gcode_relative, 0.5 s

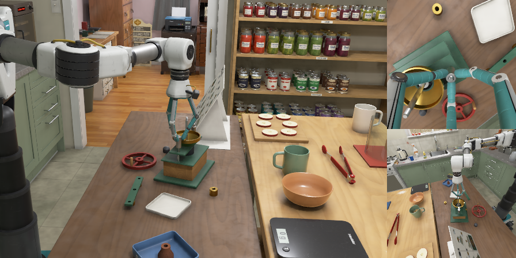R 627 -127 169, 0 0 -100, -100 -10 0, 12, tips 0 -13 199, 10 6 199, -11 6 199. Base. Camera 564 -1395 700, 8 93 -37, 100 -8 3

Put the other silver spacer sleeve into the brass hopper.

G91 G1 X-0.3 Y0.0 Z-9.1 A0.0 B0.0 C0.0 S15.8
M100 (thumb) 0.0 -12.4 3.2
M100 (index) 12.0 8.1 4.2
M100 (middle) -14.2 10.0 5.2
